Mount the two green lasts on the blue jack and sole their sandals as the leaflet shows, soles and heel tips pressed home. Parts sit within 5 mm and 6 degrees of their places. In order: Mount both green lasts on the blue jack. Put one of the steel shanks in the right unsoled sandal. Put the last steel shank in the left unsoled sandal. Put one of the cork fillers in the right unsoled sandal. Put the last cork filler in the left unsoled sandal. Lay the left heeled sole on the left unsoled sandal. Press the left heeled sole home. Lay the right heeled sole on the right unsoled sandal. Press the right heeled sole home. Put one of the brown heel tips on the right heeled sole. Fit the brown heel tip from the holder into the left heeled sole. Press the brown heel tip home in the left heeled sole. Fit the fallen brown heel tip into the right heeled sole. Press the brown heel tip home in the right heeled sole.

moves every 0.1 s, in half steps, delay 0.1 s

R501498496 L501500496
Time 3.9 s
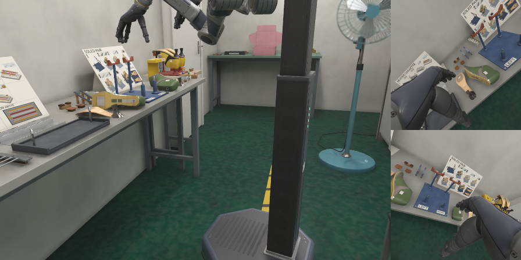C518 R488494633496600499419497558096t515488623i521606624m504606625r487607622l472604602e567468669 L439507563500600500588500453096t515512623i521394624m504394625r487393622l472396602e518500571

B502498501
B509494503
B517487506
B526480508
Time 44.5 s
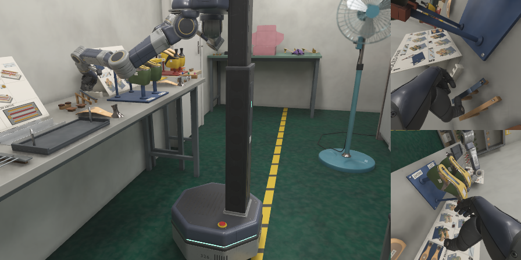C518 R442519726452586516468500405070t515504624i521589625m504589625r487590622l473590609e534518742 L355571636454588516468500405011t518472606i518434608m506457574r490460566l478461560e426531556

hold
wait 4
L504498499
hold
L502498498
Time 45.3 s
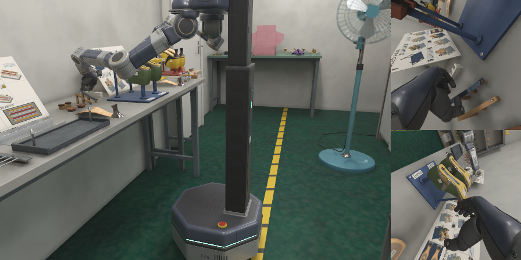C518 R442519726452586516468500405070t515504624i521589625m504589625r487590622l473590609e533518742 L355571636454587516468500405011t518472606i518434608m506457574r490460566l478461560e426531556

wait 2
L500510500
L500522502
L500526502
L500524500
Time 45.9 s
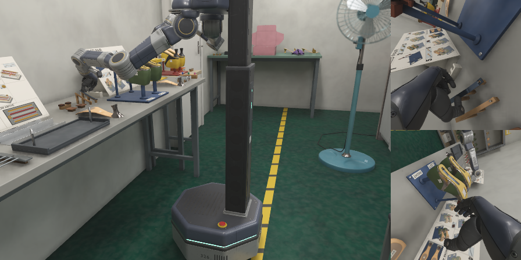C518 R442519726452586516468500405070t515504624i521589625m504589625r487590622l473590609e533518742 L355574636454588516468500405011t518472606i518434608m506457574r490460566l478461560e427532557

L500522498
L502518498
L502510498
hold
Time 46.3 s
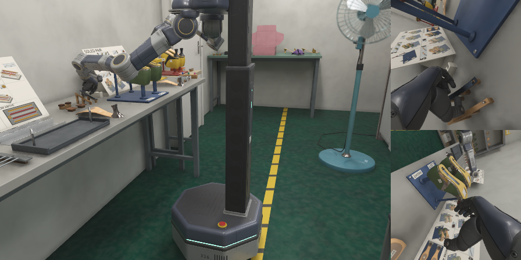C518 R442519726452586516468500405070t515504624i521589625m504589625r487590622l473590609e533518742 L354579636454588516468500405011t518472606i518434608m506457574r490460566l478461560e427534558

hold
hold
Lt499495500i500505500
hold
Lt500496500i501506500
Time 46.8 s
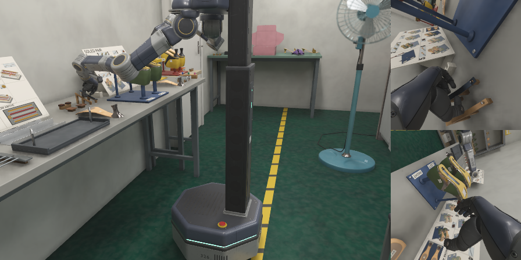C518 R442519726452586516468500405070t515504624i521589625m504589625r487590622l473590609e533518742 L354579636454587516468500405008t517470606i518437608m506457574r490460566l478461560e428534558

Li501506500
Lt501498500i501506500
Lt500498500i500506500
Lt500501500i500501499
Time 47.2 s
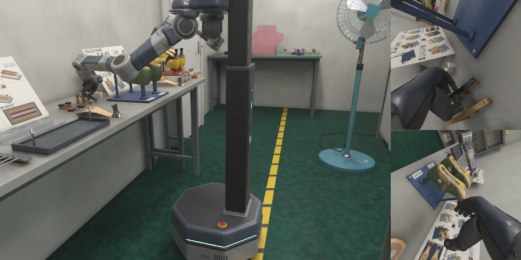C518 R442519726452586516468500405070t515504624i521589625m504589625r487590622l473590609e533518742 L354579636454587516468500405001t518467607i519444609m506457574r490460566l478461560e428534558

Lt500499498i501503497m500500499r500500499l500499499
Lt500497498i501503497m500500497r500500497l501500497
Lt500496498i500504498l501500497
Lm500500497r500500497l501500497
Lm500500497r500500497l501500497
